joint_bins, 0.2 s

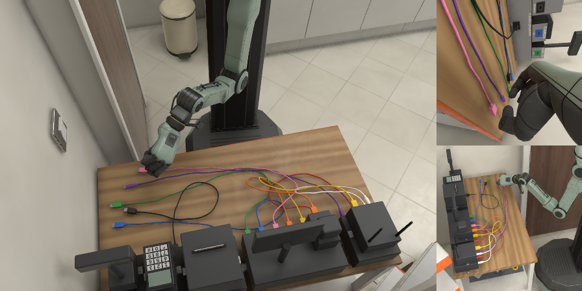R joints 35 5 122 -9 -67 -48, 511 -375 47, 2 -73 -68, 100 -5 8, 9, tips 22 36 128, 24 76 131, 8 52 89, -13 48 79. Torso joints 573. Base. Camera 1149 -178 1108, -55 4 -84, 9 100 -2

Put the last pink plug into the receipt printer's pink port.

133 127 119 130 138 127 19 128 128 128 128 128 128 128 128 128 128 128 128 128 128 128 128
